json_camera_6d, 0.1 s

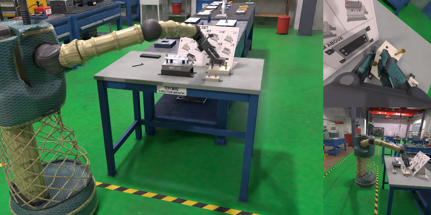R 358 -342 2121, 65 64 40, 14 41 -90, 16. Base. Camera 706, -3 -90 -42
{"arm": {"position": [0.358, -0.342, 2.121], "rotation": [0.745, -0.643, -0.178, 0.142, 0.414, -0.899], "gripper": 0.016}, "base": [0.000, 0.000, 0.000]}

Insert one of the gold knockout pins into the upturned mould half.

{"arm": {"position": [0.357, -0.343, 2.121], "rotation": [0.745, -0.643, -0.178, 0.142, 0.414, -0.899], "gripper": 0.000}, "base": [0.000, 0.000, 0.000]}
